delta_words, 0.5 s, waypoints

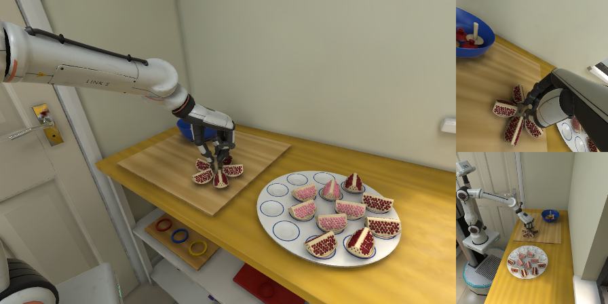R -72 368 647, 0 100 0, 85 0 53, 5, tips 21 51 177, 34 80 179, 9 77 178, -14 57 93, -31 56 85. Base. Camera 452, -4 48 88, 100 9 0

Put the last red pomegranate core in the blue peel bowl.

R up 19 away 1 close 5t501505499i499495499m500500499r500500496l501501496 B500500500
